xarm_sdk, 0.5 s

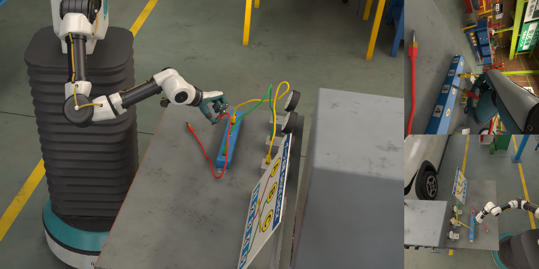R 501 -331 108, 59 -19 -78, 42 90 10, 3, tips 18 33 106, 19 58 107, 6 45 63, -10 42 56, -22 42 51. Base. Camera 412 -1885 1214, 1 80 -60, 100 1 3
arm.set_servo_cartesian([501.1, -331.1, 107.8, 172.6, 38.0, 150.1])
arm.set_gripper_position(28)
arm.move_thumb(18.3, 33.4, 106.3)
arm.move_index(18.6, 58.0, 106.9)
arm.move_middle(6.2, 45.1, 62.6)
arm.move_ring(-9.9, 42.0, 56.0)
arm.move_little(-21.8, 41.5, 50.8)
base.move(0.0, 0.0, 0.0)

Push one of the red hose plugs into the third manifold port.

arm.set_servo_cartesian([536.4, -328.8, 108.5, 177.8, 55.6, 167.0])
arm.set_gripper_position(0)
arm.move_thumb(18.7, 39.6, 103.1)
arm.move_index(19.6, 52.2, 104.5)
arm.move_middle(6.3, 44.3, 63.2)
arm.move_ring(-10.2, 41.9, 56.2)
arm.move_little(-21.0, 40.7, 51.4)
base.move(0.1, 0.0, 0.0)
